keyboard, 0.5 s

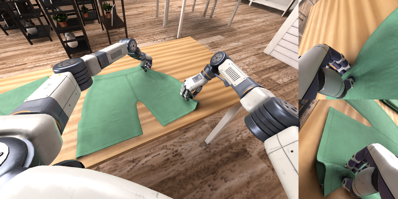R 212 527 454, -1 100 0, -98 -1 -20, 4, tips 15 40 122, 21 58 124, 4 60 124, -12 56 122, -28 58 109. L -19 527 692, 0 100 1, -75 1 -66, 3, tips 16 -41 121, 21 -58 124, 4 -60 124, -13 -57 122, -28 -59 109. Base. Head 22 50. Camera 542, 0 77 64, 100 0 0

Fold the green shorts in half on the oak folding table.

R> r7 q1 x4 thumb 0 3 -1 index 0 -1 0 middle 0 -2 0 ring 0 -2 0 little 0 -3 0 L> r5 l1 x3 thumb 0 -3 0 index 0 1 0 middle 0 2 0 ring 0 1 0 little 0 3 0
